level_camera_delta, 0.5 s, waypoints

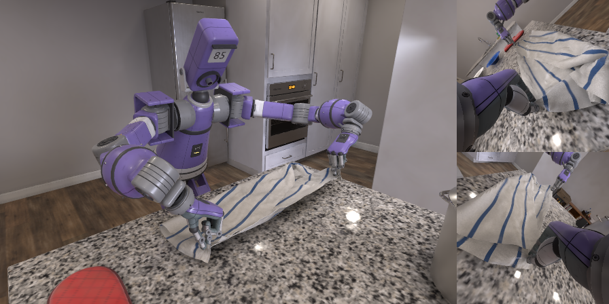R -61 424 538, 4 100 -7, 80 1 60, 0, tips 15 40 125, 16 53 126, 7 45 63, -10 42 57. L 374 407 890, 6 99 -8, 79 0 62, 0, tips 15 -39 125, 16 -53 126, 6 -45 63, -10 -43 56. Camera 476, -1 34 94, 100 2 0

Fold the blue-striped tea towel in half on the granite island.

R498483505498497498500t502518493i504481493m500500500 L500500500t502478491i504522491m500500500r500501500
